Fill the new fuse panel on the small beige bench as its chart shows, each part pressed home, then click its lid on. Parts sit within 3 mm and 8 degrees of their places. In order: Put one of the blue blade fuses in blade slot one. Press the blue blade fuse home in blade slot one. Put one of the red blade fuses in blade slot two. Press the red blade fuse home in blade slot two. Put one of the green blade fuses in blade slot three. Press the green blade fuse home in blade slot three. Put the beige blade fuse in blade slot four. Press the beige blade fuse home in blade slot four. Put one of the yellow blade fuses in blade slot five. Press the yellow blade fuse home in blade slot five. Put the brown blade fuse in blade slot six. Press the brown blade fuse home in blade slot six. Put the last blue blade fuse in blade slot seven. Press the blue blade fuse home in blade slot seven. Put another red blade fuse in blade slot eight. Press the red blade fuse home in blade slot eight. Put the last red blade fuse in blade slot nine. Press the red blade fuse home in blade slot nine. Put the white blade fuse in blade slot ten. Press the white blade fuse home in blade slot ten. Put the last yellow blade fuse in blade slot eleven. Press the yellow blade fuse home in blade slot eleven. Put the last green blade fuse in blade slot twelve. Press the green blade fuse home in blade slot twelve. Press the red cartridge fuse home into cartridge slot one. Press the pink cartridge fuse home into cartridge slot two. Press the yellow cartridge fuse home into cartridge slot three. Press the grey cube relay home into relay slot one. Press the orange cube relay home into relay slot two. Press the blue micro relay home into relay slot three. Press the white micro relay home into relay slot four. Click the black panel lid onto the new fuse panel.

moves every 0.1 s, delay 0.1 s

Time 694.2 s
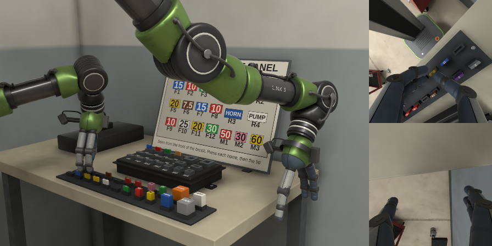C513 R560594457500600500565500576126t500425646i512574647m488574647e502510427 L437584494489596474505527596011t500515646i512487647m488487646e361535463

L498499499504520495500
L499500499504521494500
L498500499504521494500
L499500499504520494500
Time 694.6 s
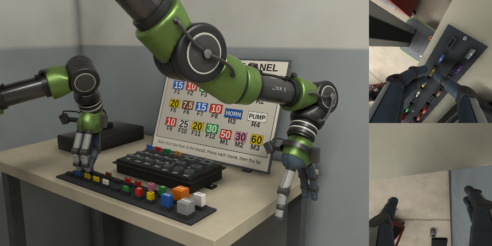C513 R560594457500600500565500576126t500425646i512574647m488574647e502510427 L437584494489598481529521593011t500514646i512487647m488487646e355535462

L498499499504519495500
L499499499504519495500
L499500499504518495500
L499500500504516495500
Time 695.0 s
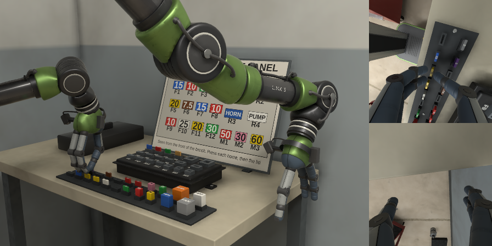C513 R560594457500600500565500576126t500425646i512574647m488574647e502510427 L437584494491599488551515585011t500514646i512487647m488487646e350535460

L498500499503513496500
hold
L499499500
hold
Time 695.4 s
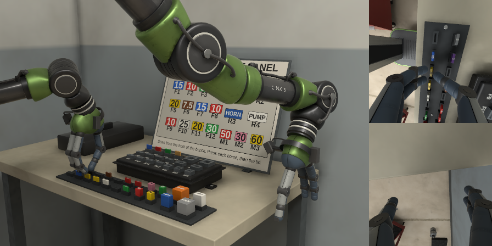C513 R560594457500600500565500576126t500425646i512574647m488574647e502510427 L437584494494600493562510577011t500514646i512487647m488487646e347534460

hold
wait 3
L499503499
L500506499
L501509499
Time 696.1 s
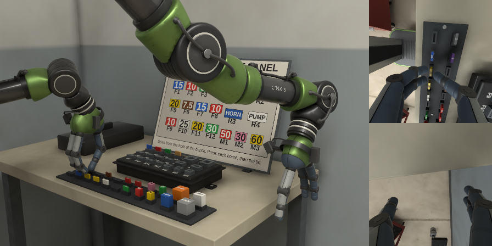C513 R560594457500600500565500576126t500425646i512574647m488574647e502510427 L437584494494600493563510577011t500514646i512487647m488487646e347534460

L500510499
L500508499
L499506499
hold
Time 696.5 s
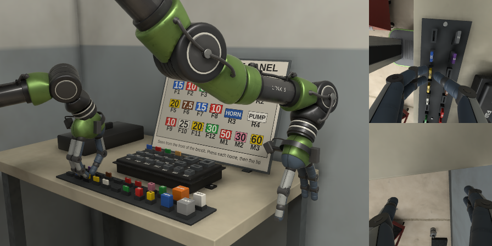C513 R560594457500600500565500576126t500425646i512574647m488574647e502510427 L437587494494600492563510577011t500514646i512487647m488487646e347534460

hold
hold
Lt500495500i500504500m500503501
Lt500494500i500505500m500504501
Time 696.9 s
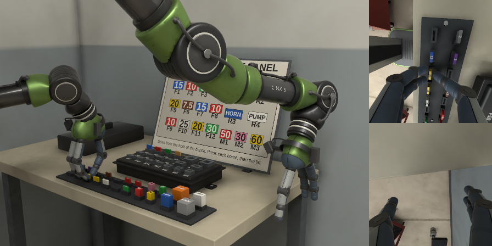C513 R560594457500600500565500576126t500425646i512574647m488574647e502510427 L437588494494600492563510577010t500514646i512487647m488487646e347534460

Lt500494499i500505500
Lt500494500i500505500m500506500
Lt500499500i500501500m500506500
Lt500497499i500502499m500503499
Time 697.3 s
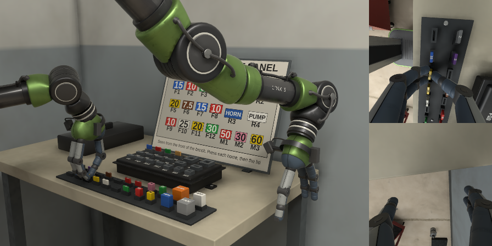C513 R560594457500600500565500576126t500425646i512574647m488574647e502510427 L437588494494600492563510577002t500509646i512491647m488490648e347534460

L499500500t500494496i500505497m500504497
Lt500491495i500507497m500505496
Lt500493497i500505498
Li500505498m500505498
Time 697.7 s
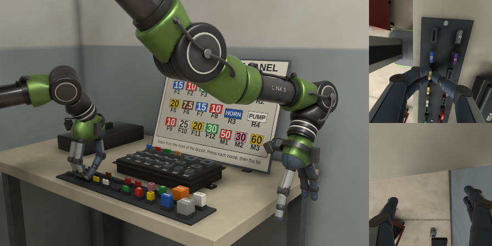C513 R560594457500600500565500576126t500425646i512574647m488574647e502510427 L437588494494600492563510577000t500508645i512491647m488491646e347534460

hold
hold
Lt500497499i500503499m500502499
Lt500500499i500501500m500500499
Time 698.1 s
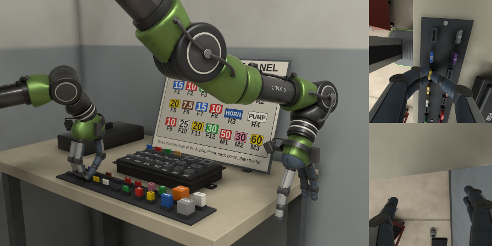C513 R560594457500600500565500576126t500425646i512574647m488574647e502510427 L437588494494600492563510577000t500508645i512491647m488491646e347534460

Lt500502500i500498500m500499500
Lt500503500i500497500m500497500
Lt500504500i500496500m500496500
hold
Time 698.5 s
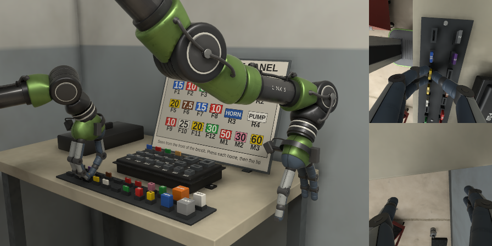C513 R560594457500600500565500576126t500425646i512574647m488574647e502510427 L437588494494600492563510577006t500511645i512488647m488488646e347534460

Lt500503500m500499500
hold
L499498500m500500501
L498494500
Lm500499500
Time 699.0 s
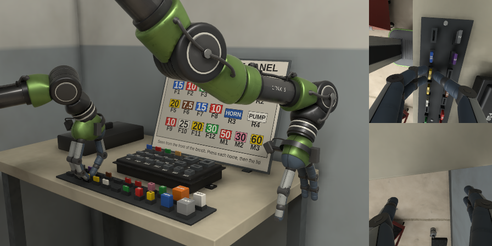C513 R560594457500600500565500576126t500425646i512574647m488574647e502510427 L437588494494600493563510577011t500514645i512486647m488487647e347534460

L498498500
L499502500
L499504500
hold
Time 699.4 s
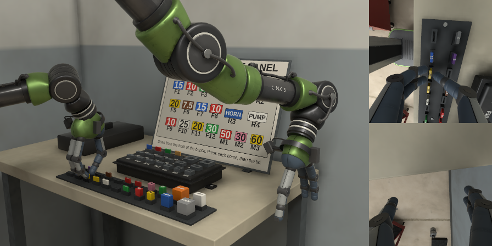C513 R560594457500600500565500576126t500425646i512574647m488574647e502510427 L437587494494600493563510577011t500514645i512486647m488486647e347534460

hold
hold
Lt500495500i500506500m500505500
hold
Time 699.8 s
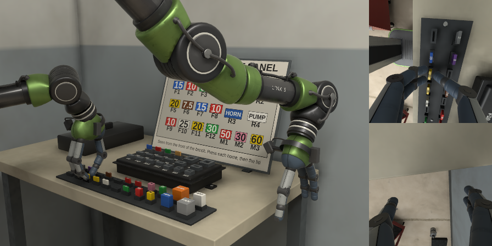C513 R560594457500600500565500576126t500425646i512574647m488574647e502510427 L437588494494600492563510577011t500514645i512486647m488486647e347534460

Lt500495500i500506499m500505500
Lt500495500i500506499m500505500
Lt500500499i500502499m500502500
Lt500497499i500504499m500502499
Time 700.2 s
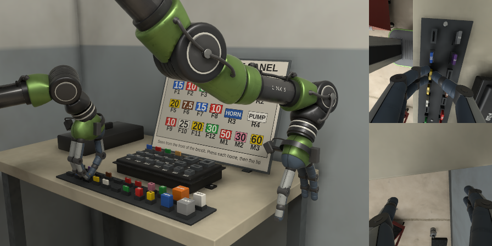C513 R560594457500600500565500576126t500425646i512574647m488574647e502510427 L437588494494600492563510577002t500510646i512491647m488491647e347534460

Lt500494496i500506497m500505497
Lt500491496i500507497
Lm500505498
Lt500493497
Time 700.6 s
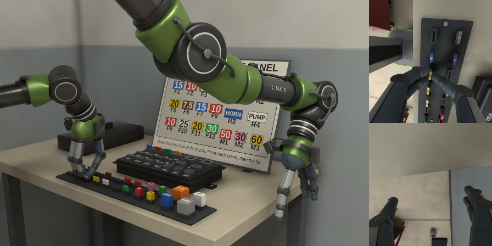C513 R560594457500600500565500576126t500425646i512574647m488574647e502510427 L437588494494600492563510577000t500509645i512492647m488491646e347534460

L499498500
L499490500
L500479500
L504466504
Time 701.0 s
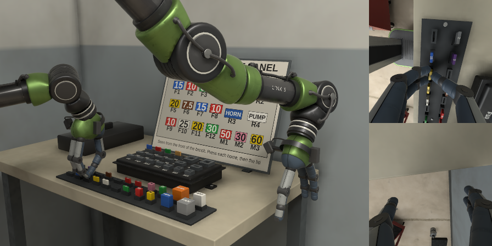C513 R560594457500600500565500576126t500425646i512574647m488574647e502510427 L437585494494600493563510577000t500509645i512492647m488491646e347534460

L510460509t500496498i500504498m500504498
L522466520
L533477530500499500500
L542489538501498500500t500495499
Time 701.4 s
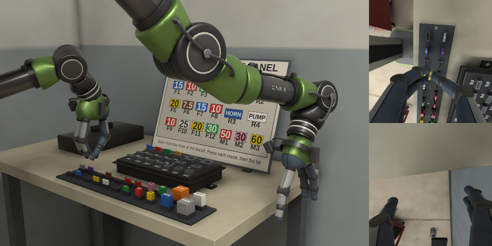C513 R560594457500600500565500576126t500425646i512574647m488574647e502510427 L442575498494600493563509577001t500509645i512492646m488491646e352535461

L546495543501498499500
L548498544502498499500
L547499543502498498500t500494498i500505499m500505499
L540502537502497498500t500494497i500506498m500506498
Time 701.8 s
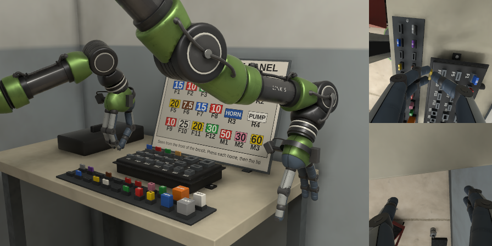C513 R561594457500600500565500576126t500425646i512574647m488574647e502510427 L457573512494600493561509579001t500509645i512492646m488491646e370535467

L530505529t500493497
L518507518m500507497
L509507509
Lt500496498i500505498m500505498
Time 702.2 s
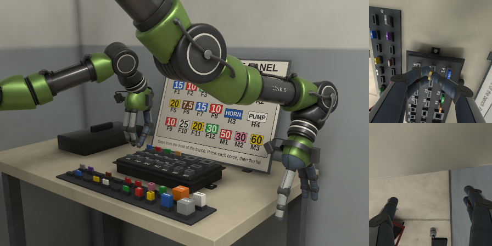C513 R561594457500600500565500576126t500425646i512574647m488574647e502510427 L468575522496600494559507580000t500509645i512492647m488491647e383533474

hold
hold
Li500504498
hold
hold
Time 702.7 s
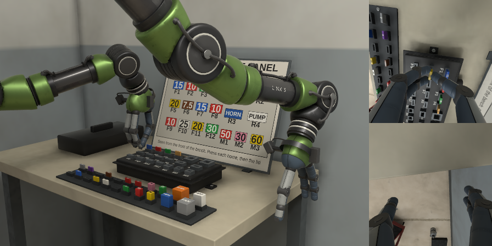C513 R560594457500600500565500576126t500425646i512574647m488574647e502510427 L468576522496600495559507580000t500509645i512492647m488491647e383533474

L498501500500496500500t500494498i500505498
L498503500499493501500m500506498
L499503500499493501500
L499503500
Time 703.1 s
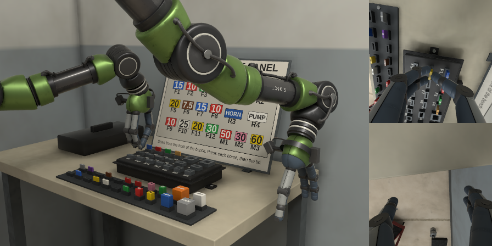C513 R561594457500600500565500576126t500425646i512574647m488574647e502510427 L468577522496600494556507582000t500509645i512492647m488491647e383533474

L499502500
L499502500
L498503500
L498503500
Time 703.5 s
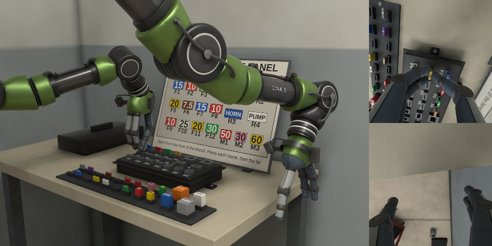C513 R561594457500600500565500576126t500425646i512574647m488574647e502510427 L468578522495600493553508584000t500509645i512492647m488491647e384533474

L498504500t500493497i500506498m500507497
Lt500492497i500507498
Lt500491496i500508497m500508496
Lt500492497
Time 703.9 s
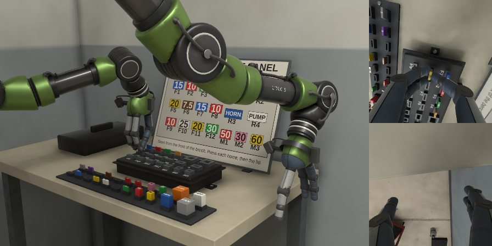C513 R560594457500600500565500576126t500425646i512574647m488574647e502510427 L468578522496600493553508584000t500508645i512492647m488491646e384533474

L498503499
hold
hold
Lt500487494i500512495m500512495
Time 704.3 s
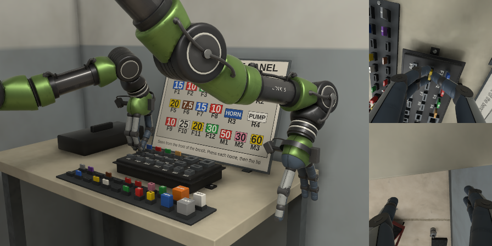C513 R560594457500600500565500576126t500425646i512574647m488574647e502510427 L468578522496600493553508584000t500508645i512492647m488492646e384533474

Lt500481490i500516492m500516493
L498504499i500517491m500517492
L498505499t500481490i500517492
L498505500t500488494i500516493m500509496
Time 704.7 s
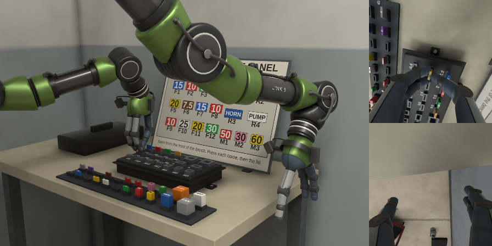C513 R561594457500600500565500576126t500425646i512574647m488574647e502510427 L468579522495600493553508584000t500504643i512493646m488496644e384533474

L498505500t500488494i500517492m500508496
L498506499i500518491m500509496
L498507499m500509495
hold
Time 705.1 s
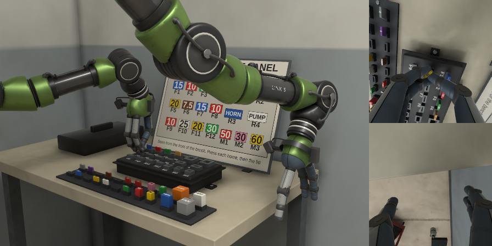C513 R560594457500600500565500576126t500425646i512574647m488574647e502510427 L468579522496600494553508584000t500503642i512493646m488498644e384533474

hold
hold
L499505499i500520490m500510495
L499504499
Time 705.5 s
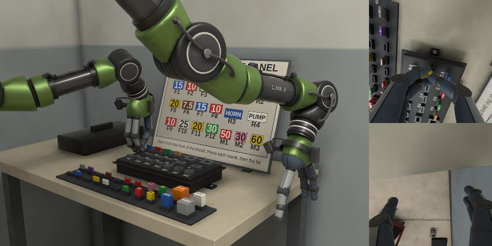C513 R560594457500600500565500576126t500425646i512574647m488574647e502510427 L468579522496600494553508584000t500503642i512493646m488498643e384533474

L499501499
L499499499
Li500520489
hold
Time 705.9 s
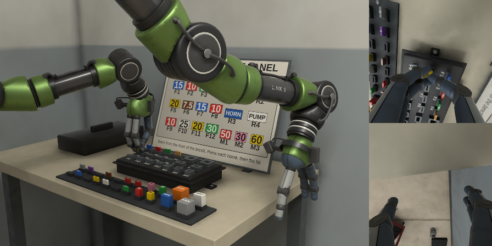C513 R560594457500600500565500576126t500425646i512574647m488574647e502510427 L468579522495600493553508584000t500503642i512493646m488498643e384533474

hold
L499498499
L499496500t500490496i500519490m500509496
L500494500
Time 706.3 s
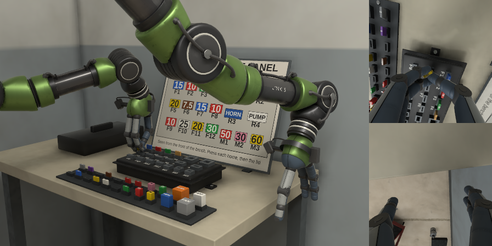C513 R560594457500600500565500576126t500425646i512574647m488574647e502510427 L468579522495600493553508584000t500503642i512493646m488498643e384533474

L500492500t500490496m500508496
L499492500i500518490m500507496
L499492500t500490495
hold
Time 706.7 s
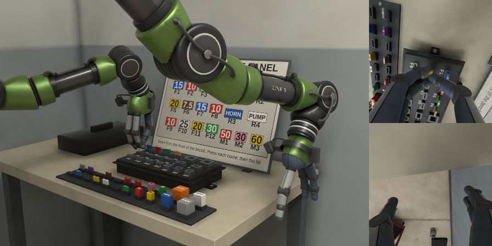C513 R561594457500600500565500576126t500425646i512574647m488574647e502510427 L468577522495600493553508584000t500504643i512493646m488498644e384533474

L499497500
hold
hold
Lt500491496
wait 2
L496495498
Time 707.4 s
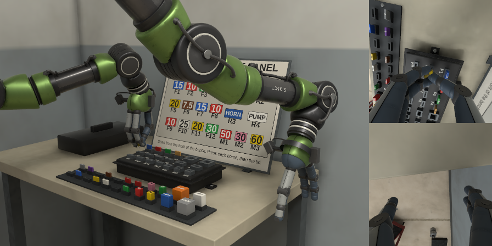C513 R561594457500600500565500576126t500425646i512574647m488574647e502510427 L468576522495600493553508584000t500504643i512493646m488498644e384533474

L493492495
L484491487
L476493479500499500500
L468496472500495501500
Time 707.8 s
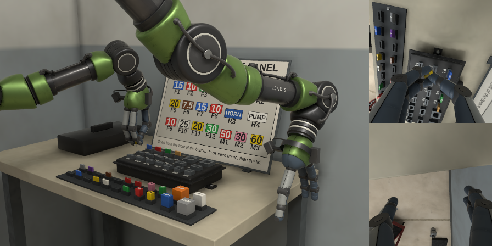C513 R561594457500600500565500576126t500425646i512574647m488574647e502510427 L465574520496600493553508584000t500504643i512493646m488498644e382533473

L463498469500489503500
L461499467499484504500
L461500466499481505500
L461500466499480506500
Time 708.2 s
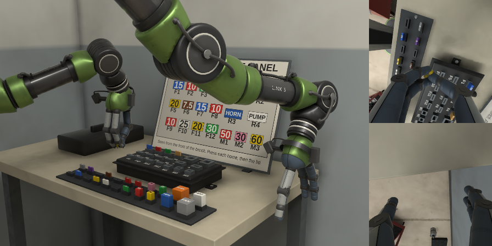C513 R560594457500600500565500576126t500425646i512574647m488574647e502510427 L452573508493599492539510592000t500504643i512493646m488498644e370535467

L462502467500479506500
L465507471500478506500
L470514475500477506500
L479522483500478506500t500492497i500519490
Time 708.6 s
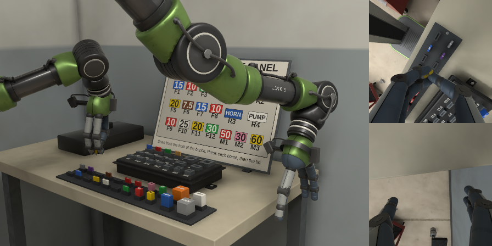C513 R560594457500600500565500576126t500425646i512574647m488574647e502510427 L442574499490599490518511598000t500504643i512493646m488498644e364536465

L488527490500479506500
L494526496500481506500
L498522498500483505500
L499515500500488503500
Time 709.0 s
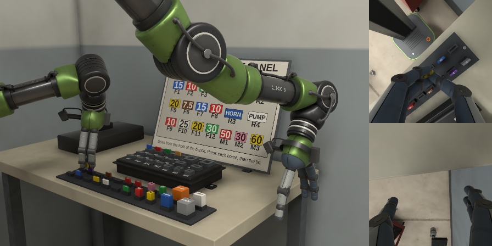C513 R561594457500600500565500576126t500425646i512574647m488574647e502510427 L438584495485598487491512599000t500505644i512494646m488498644e364536465

L499509500
hold
hold
hold
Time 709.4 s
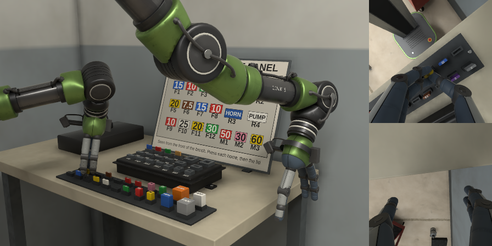C513 R560594457500600500565500576126t500425646i512574647m488574647e502510427 L438586495485598486485512598000t500505644i512494646m488498644e365536465

hold
L499500500
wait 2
L499501499500500499500
L500501498501500498500
L500502498
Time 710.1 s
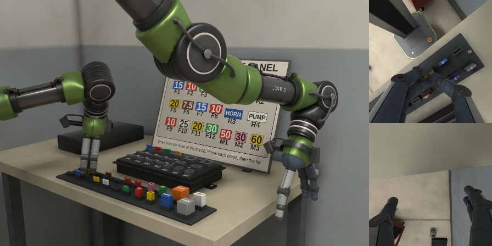C513 R561594457500600500565500576126t500425646i512574647m488574647e502510427 L438586495485598486485512598000t500505644i512494646m488498644e365536465

L499503499501500498500
L499504500
L499504500
L499504500
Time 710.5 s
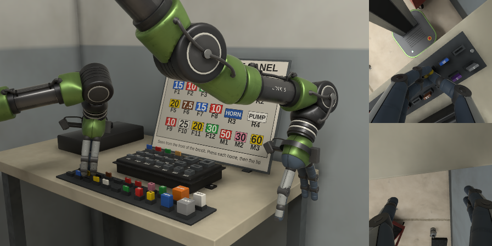C513 R560594457500600500565500576126t500425646i512574647m488574647e502510427 L438587495487598487485511598000t500505644i512494646m488498644e364536465

L498504500
Li500519489
hold
hold
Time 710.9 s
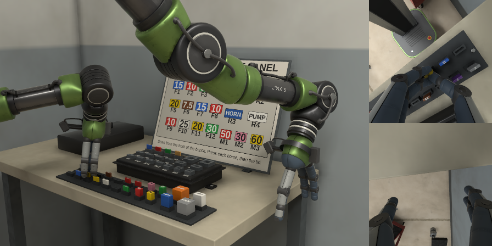C513 R560594457500600500565500576126t500425646i512574647m488574647e502510427 L438588495487598487485511598000t500504643i512493646m488498644e364535465

L498500499
L497499499
hold
hold
L498500499
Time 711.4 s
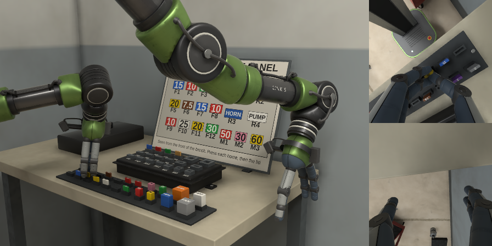C513 R561594457500600500565500576126t500425646i512574647m488574647e502510427 L438588495487598487485511598000t500505644i512494646m488498644e364536464

L499501499
L499502499
L499503499
hold
